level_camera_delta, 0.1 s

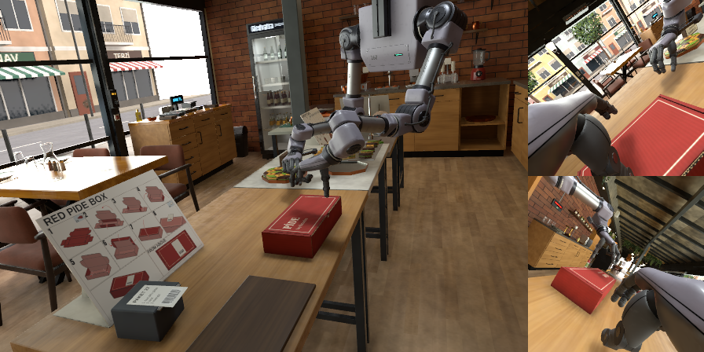R 88 446 1467, -3 83 -56, -25 -54 -80, 45, tips 15 17 124, 23 76 125, 5 77 125, -11 40 66, -27 37 59. L 107 387 1172, -20 97 14, 79 24 -56, 96, tips 15 12 123, 26 -105 124, 5 -106 125, -11 -40 66, -27 -37 60. Base. Camera 1339, -3 27 96, 99 11 0

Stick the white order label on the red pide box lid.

R499500499500500500501t500500500i500500500r500500499l500500500 L499499499t500500500i500500500m500500500r500500500l500500500 B516513494
